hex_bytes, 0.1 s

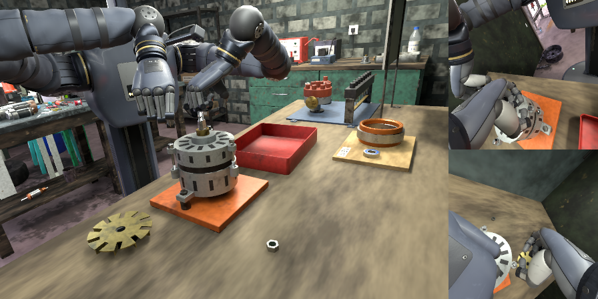R -121 157 534, 1 100 0, 20 0 -98, 5, tips 17 32 106, 18 62 108, 7 43 74, -10 40 66, -22 39 59. L -55 175 643, 0 100 0, 98 0 21, 6, tips 18 -32 106, 18 -62 108, 6 -44 74, -10 -40 66, -21 -39 60. Camera 345, -3 37 93, 100 9 0

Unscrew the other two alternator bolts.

7EC7DE8117FE8008F9F1F800800800800800800800800800800800800800800800800800800800800800F1B800800800800800800800800800800800800800800800
